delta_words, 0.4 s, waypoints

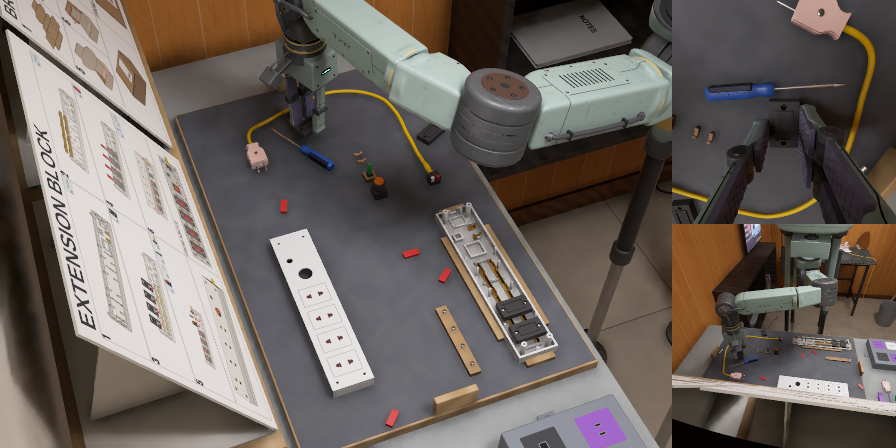R -65 1055 1124, 0 100 1, -70 -1 72, 25. Base. Camera 1124, -2 76 65, 100 2 0

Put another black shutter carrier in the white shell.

R right 105 up 25 near 112 cw 10 close 6 B500500500
